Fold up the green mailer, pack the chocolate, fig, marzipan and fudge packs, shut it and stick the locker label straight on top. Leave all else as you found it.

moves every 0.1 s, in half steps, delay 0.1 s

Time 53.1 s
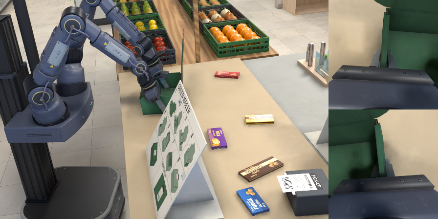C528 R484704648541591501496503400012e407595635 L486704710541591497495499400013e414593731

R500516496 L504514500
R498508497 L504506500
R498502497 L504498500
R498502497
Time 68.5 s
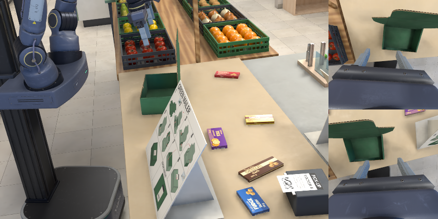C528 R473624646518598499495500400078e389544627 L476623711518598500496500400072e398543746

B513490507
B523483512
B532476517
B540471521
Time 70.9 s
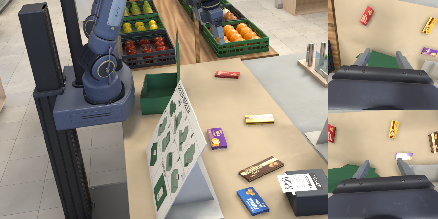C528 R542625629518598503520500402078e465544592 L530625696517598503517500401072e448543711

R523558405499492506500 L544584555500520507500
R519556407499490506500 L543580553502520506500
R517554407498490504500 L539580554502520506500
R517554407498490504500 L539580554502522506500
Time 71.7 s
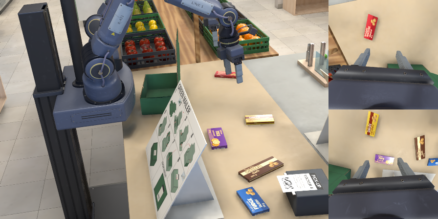C528 R552650589510599503533499406078e477553581 L549661719507600500486501401072e476564718

R519554410498492504500 L540578553502520506500
R520554409498492504500 L541580554502520506500
R520554409498490504500 L541580554500520504500
R518554408498490504500 L538574552500520504500
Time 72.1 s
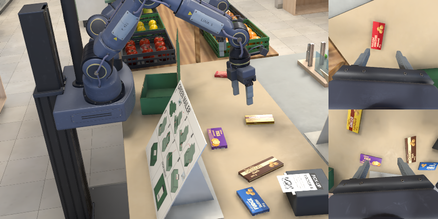C528 R556662570506600502539499408078e485562574 L558678730502600500471500404072e488582723

R519554407498490504500 L523548533
R520554409498492504500 L506516510500504500500
R518554408498492504500
R517554411498492504500 L497496499
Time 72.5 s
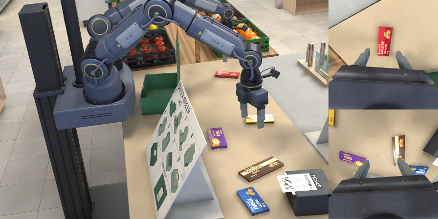C528 R561674550503600501546500411078e493575566 L561684734500600500466500406072e491591725

R519554410498490504500
R519552414498490504500
R511532446
R502508485
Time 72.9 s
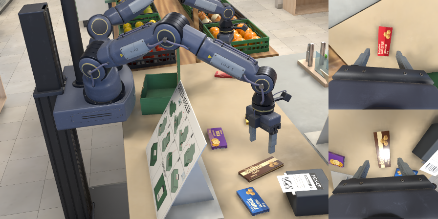C528 R565684534499600501551501414078e499591559 L562684734500600500466500406072e491590725

R498496501
hold
hold
hold
R499496503
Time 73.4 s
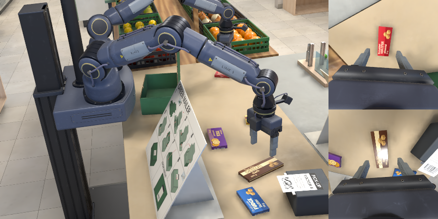C528 R565684534500600500551500414078e499590559 L562684734500600500466500406072e491590725

L498498504
R498496504
hold
hold
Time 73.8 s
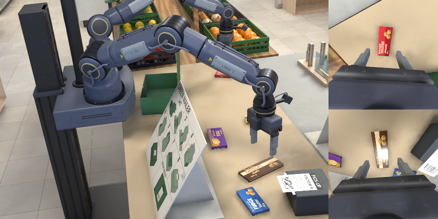C528 R565684534500600500551500414078e499590559 L562684735500600500466500406072e491591725

hold
R496534505 L498534497
R496570509 L498570494
R496586512 L498586494
R498574508 L501576497
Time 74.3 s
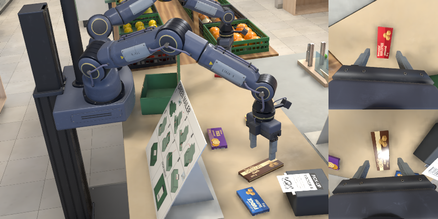C528 R565694535500600500551500414078e501597559 L562694734500600500466500406072e494598725

R497556507 L497558499
R498538504 L497540499
R498520501 L498520501
R497512499500502500493 L496512500500498500493
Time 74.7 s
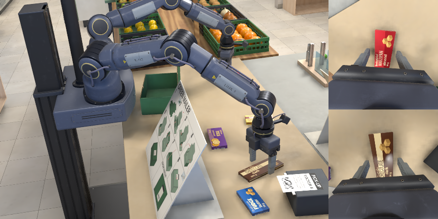C528 R565705536500600500551500414078e503603559 L562705733500600500466500406072e496604725

R497506499 L497506499
R498502501 L498502501
L498500501500500500493
R498498501499498498493
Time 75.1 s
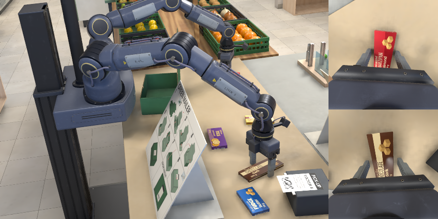C528 R564706536500600500550500413071e503604559 L562706733500600500467500406059e496605724

L497498499500500500493
R497498502500500500493
R497498502 L498498501500500500493
R498498501500500500493
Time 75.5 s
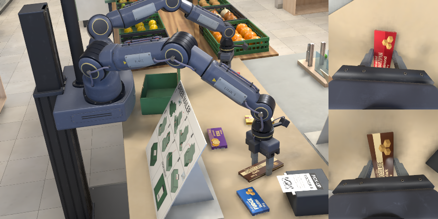C528 R564707536500600500551500414057e503603559 L562706733500600500467500406050e496605724

hold
hold
R494456506 L498460501500500500493
R490418518500498500493 L497428502
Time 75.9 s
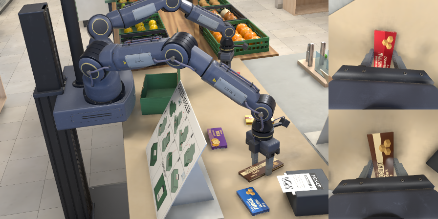C528 R564706536500600500551500414056e502601559 L562706733500600500467500406049e495604724

R481404545500494500500 L496438500
R468418573500492500500 L494478499
R463424587500490500500
R459426592500488500500
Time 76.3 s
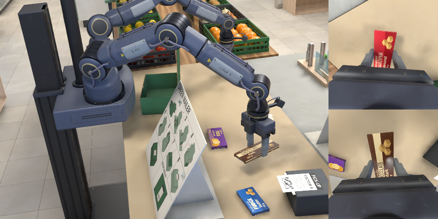C528 R560688547501600500554499416056e496581565 L562696733500600500467500406049e494598724

R459430592501488502500
R460426594501488502500
R459428592501488502500
R459428592500488500500
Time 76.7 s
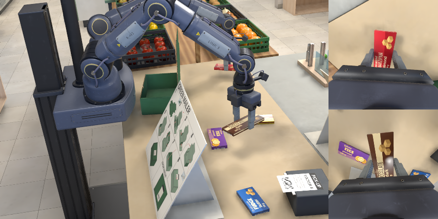C528 R552673567500600500561500421056e488565572 L562696733500600500467500406049e494598724

R459428592500488500500 L498498501
R461430591501490502500
R461430591501490502500
R459428592500488500500
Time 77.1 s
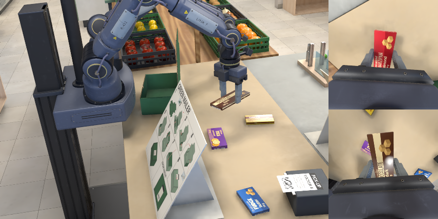C528 R543658586500600500568500426056e477554578 L562696733500600500467500406049e494598724

R458430591500488500500
R456432592500488500500
R456434592501486502500
R455434593501486502500
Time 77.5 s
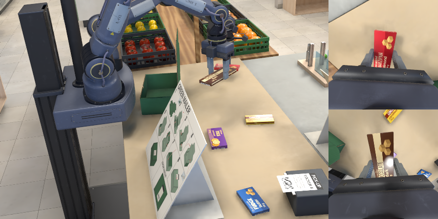C528 R535644605501600500574499433056e468547582 L562696733500600500467500406049e494598724

R452438592500486500500
R450438596500484500500
R448440594500482500500
R447442593501482502500
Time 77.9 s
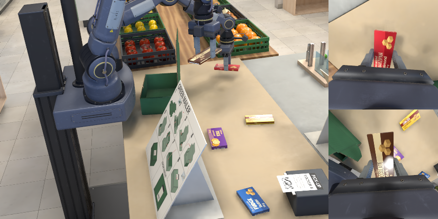C528 R525631625501600500581499442056e462544586 L562696733500600500467500406049e494598724

R445446592501482502500
R443450593500482500500
R437454595500480500500
R431460593500478500500
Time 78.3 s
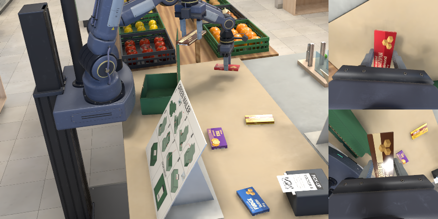C528 R513620645500600499588499453056e460543591 L562696733500600500467500406049e494598724

R428470588500474500500
R421480588502470499500
R417496581501470502500
R413512576501468502500
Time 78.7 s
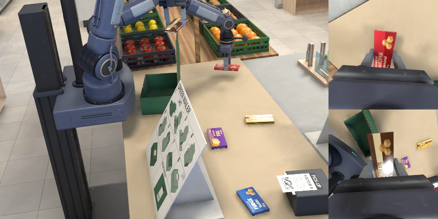C528 R498615664501600500596499471056e459542598 L562697733500600500467500406049e494598724

R418534564500468500500
R427554553502472499500
R445582537501480502500
R470600519501488502500
